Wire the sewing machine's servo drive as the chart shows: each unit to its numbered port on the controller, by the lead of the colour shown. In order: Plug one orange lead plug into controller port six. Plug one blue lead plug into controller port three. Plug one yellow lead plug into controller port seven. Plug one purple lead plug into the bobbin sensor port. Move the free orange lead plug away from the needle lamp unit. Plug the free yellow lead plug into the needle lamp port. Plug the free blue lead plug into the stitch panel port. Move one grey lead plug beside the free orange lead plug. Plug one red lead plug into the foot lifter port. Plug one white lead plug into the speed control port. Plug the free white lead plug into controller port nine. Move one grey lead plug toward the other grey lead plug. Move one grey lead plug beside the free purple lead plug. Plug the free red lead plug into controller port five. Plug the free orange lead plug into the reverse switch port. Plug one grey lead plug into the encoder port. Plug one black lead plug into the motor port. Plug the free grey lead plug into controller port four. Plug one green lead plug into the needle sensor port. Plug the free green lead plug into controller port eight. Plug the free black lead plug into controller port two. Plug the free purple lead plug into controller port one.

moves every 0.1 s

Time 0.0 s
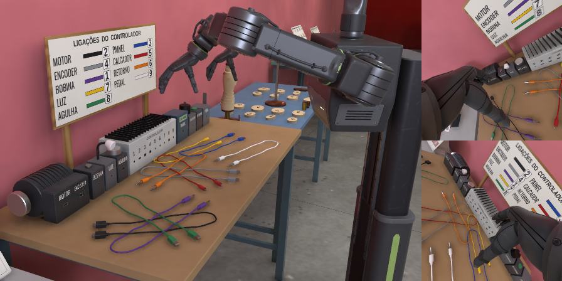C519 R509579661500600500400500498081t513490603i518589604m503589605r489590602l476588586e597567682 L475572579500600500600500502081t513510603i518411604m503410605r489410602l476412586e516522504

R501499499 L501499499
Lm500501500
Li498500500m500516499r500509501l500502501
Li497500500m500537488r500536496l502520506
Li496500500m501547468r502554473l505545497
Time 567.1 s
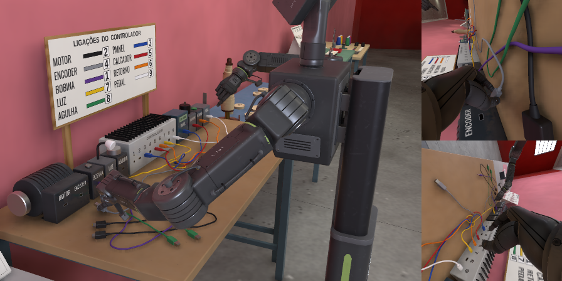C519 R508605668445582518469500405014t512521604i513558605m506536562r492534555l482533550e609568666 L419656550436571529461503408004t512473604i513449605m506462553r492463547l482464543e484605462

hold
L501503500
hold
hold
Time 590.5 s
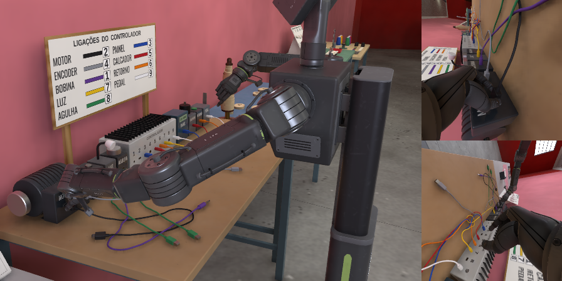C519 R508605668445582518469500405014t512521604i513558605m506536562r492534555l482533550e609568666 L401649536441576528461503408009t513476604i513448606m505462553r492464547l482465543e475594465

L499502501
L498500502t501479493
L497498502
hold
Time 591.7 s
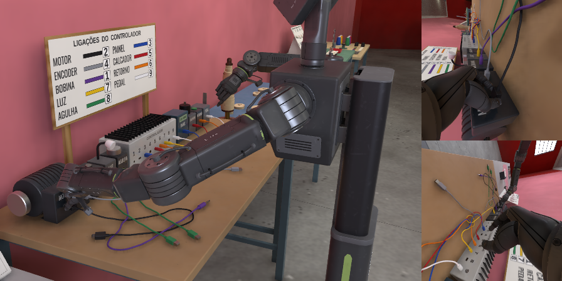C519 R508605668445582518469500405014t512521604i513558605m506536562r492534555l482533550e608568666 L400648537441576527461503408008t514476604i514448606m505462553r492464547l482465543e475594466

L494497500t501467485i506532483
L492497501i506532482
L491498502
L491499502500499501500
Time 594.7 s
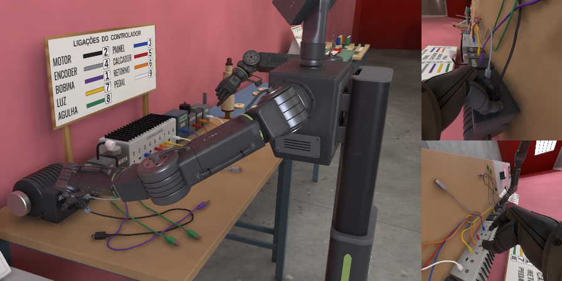C519 R508605668445582518469500405014t512521604i513558605m506536562r492534555l482533550e609568666 L399647537440575527462503408019t513482604i513438605m505463560r492466553l482467548e475594466

L513480494m500500502e503486482
L521472490r500500501l500500501e507479472
L533464485
L543460482
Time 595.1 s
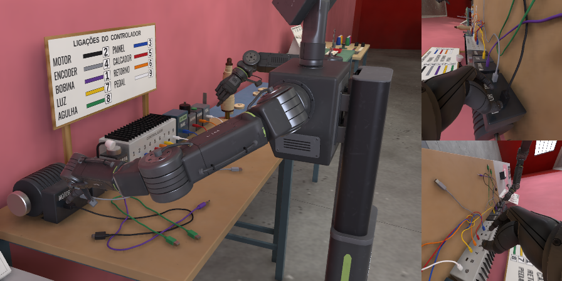C519 R508605668445582518469500405014t512521604i513558605m506536562r492534555l482533550e609568666 L405639534440575527462502407019t513482604i513439605m505463562r492466555l482467550e477588457

L550463487500500499500
L553469498500499498500
L554481516499497496500
L553490533499496495500
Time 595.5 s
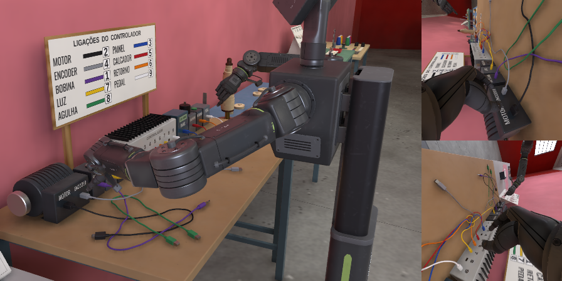C519 R508604667445582518469500405014t512521604i513558605m506536562r492534555l482533550e609568666 L421629533440576525464502407019t513482604i513439605m505463562r492466555l482467550e484580446

L553498545499495494500
L553501550499495494500
L554501551499495494500
L554501550499494494500
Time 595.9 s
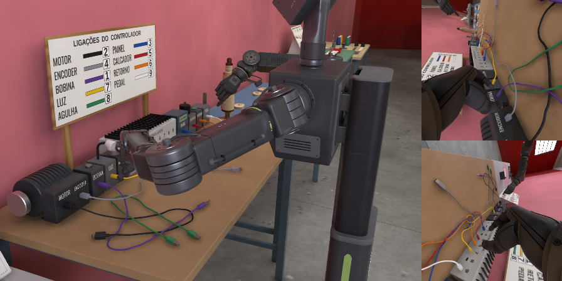C519 R508605668445582518469500405014t512521604i513558605m506536562r492534555l482533550e608568666 L438629548444580520469502405019t513482604i513439605m505463562r492466555l482467550e481581450

L553501550499494494500e482521534
L553501550499493494500e481523541
L553502550499493494500
L553502550499493494500
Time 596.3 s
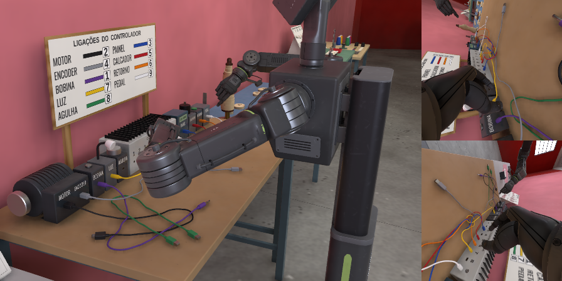C519 R508605668445582518469500405014t512521604i513558605m506536562r492534555l482533550e608568666 L456630565448584514476502403019t513482604i513439605m505463562r492466555l482467550e475588462

L552502550499494494500
L553502549499494494500
L553502549500494494500
L553502549500494494500
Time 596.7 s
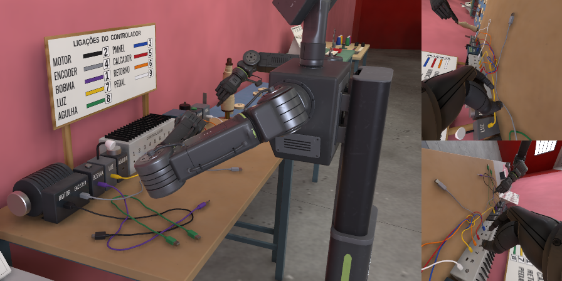C519 R508605668445582518469500405014t512521604i513558605m506536562r492534555l482533550e609568666 L473631582454588510484502401019t513482604i513439605m505463562r492466555l482467550e471598482

L553502549500494494500
L553502549500494494500e507512572
L553502549500494494500e505496573
L553501549500494494500e503481574
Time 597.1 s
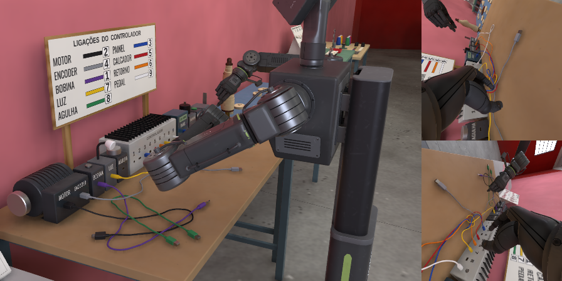C519 R508605668445582518469500405014t512521604i513558605m506536562r492534555l482533550e609568666 L490633598459591506491503400019t513482604i513439605m505463562r492466555l482467550e473603506

L553502549500494494500e506472574
L552502548500495494500e512469573
L551504548500495494500e522481567
L550508547500495494500e532495560
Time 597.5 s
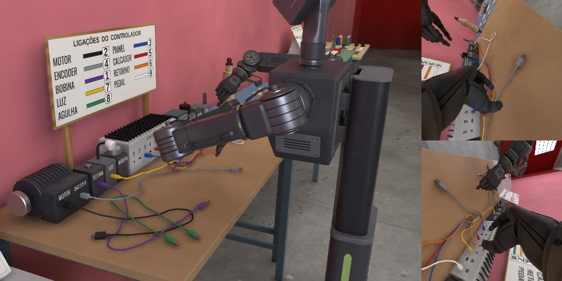C519 R508605668445582518469500405014t512521604i513558605m506536562r492534555l482533550e608568666 L507634615465594503498502400019t513482604i513439605m505463562r492466555l482467550e476595530

L548517544501495495500e539508551
L544526539501496496500e544521540
L534527530e541527526
L524523521501499498500e532524515
